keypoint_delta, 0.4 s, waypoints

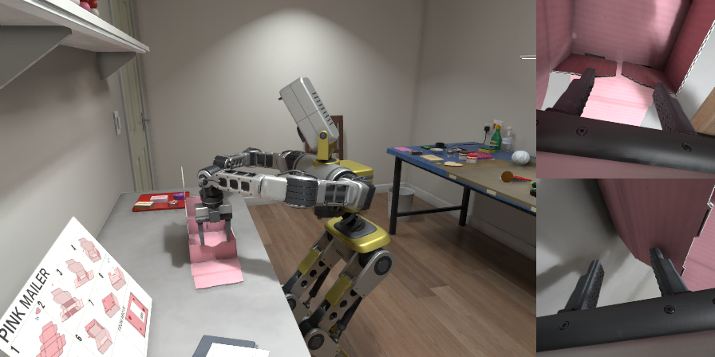R -272 502 1303, -33 61 -72, 17 -72 -68, 56. L -179 514 1028, 1 100 0, 97 -1 24, 70. Base. Camera 1390, -1 29 96, 100 2 0

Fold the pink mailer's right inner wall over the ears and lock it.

R522507449483489496482484501 L498511498499500501499500500 B500500500
